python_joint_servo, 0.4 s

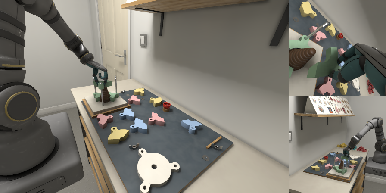R joints -46 15 12 109 -44 72 103, 350 242 166, -8 -19 -98, 88 -48 2, 8, tips 13 25 104, 13 52 105, 6 38 53. Torso joints 570. Base. Camera 169 -379 409, 53 72 -45, 82 -57 5
arm.servo_j([-0.798, 0.262, 0.215, 1.900, -0.775, 1.261, 1.792])
arm.gripper.move(0.008)
arm.move_thumb(0.013, 0.025, 0.104)
arm.move_index(0.013, 0.052, 0.105)
arm.move_middle(0.006, 0.038, 0.053)
torso.move(0.570)
base.move(0.000, 0.000, 0.000)

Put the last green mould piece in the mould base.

arm.servo_j([-0.818, 0.418, 0.195, 1.930, -0.843, 1.158, 1.922])
arm.gripper.move(0.000)
arm.move_thumb(0.016, 0.053, 0.091)
arm.move_index(0.019, 0.022, 0.090)
